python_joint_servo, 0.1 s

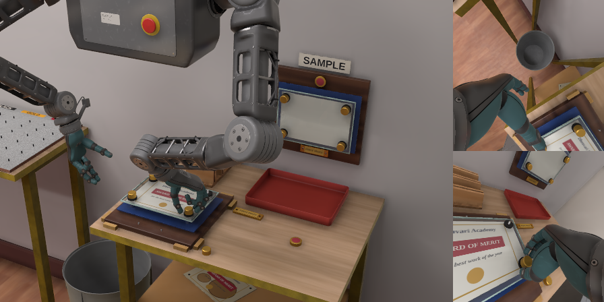R joints -33 19 -67 99 -54 -94 128, 32 -82 76, 0 -1 -100, 65 -76 0, 29, tips 15 25 124, 24 69 126, 6 69 126, -10 40 66. L joints -58 44 -7 115 50 -42 97, 88 241 94, 0 -87 -50, 0 -50 87, 96, tips 15 12 123, 24 -106 124, 6 -106 125, -10 -41 66. Torso joints 611. Base. Camera -1231 -764 1025, 80 36 -47, 42 -91 1
right.servo_j([-0.568, 0.329, -1.171, 1.734, -0.948, -1.637, 2.237])
right.gripper.move(0.029)
right.move_thumb(0.015, 0.025, 0.124)
right.move_index(0.024, 0.069, 0.126)
right.move_middle(0.006, 0.069, 0.126)
right.move_ring(-0.010, 0.040, 0.066)
left.servo_j([-1.019, 0.763, -0.128, 2.001, 0.873, -0.733, 1.700])
left.gripper.move(0.096)
left.move_thumb(0.015, 0.012, 0.123)
left.move_index(0.024, -0.106, 0.124)
left.move_middle(0.006, -0.106, 0.125)
left.move_ring(-0.010, -0.041, 0.066)
torso.move(0.611)
base.move(0.000, 0.000, 0.000)

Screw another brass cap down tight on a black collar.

right.servo_j([-0.497, 0.484, -1.302, 1.793, -0.998, -1.475, 2.017])
right.move_index(0.024, 0.068, 0.125)
left.servo_j([-1.018, 0.762, -0.129, 2.001, 0.872, -0.733, 1.700])
left.move_index(0.024, -0.106, 0.125)
left.move_ring(-0.010, -0.040, 0.065)
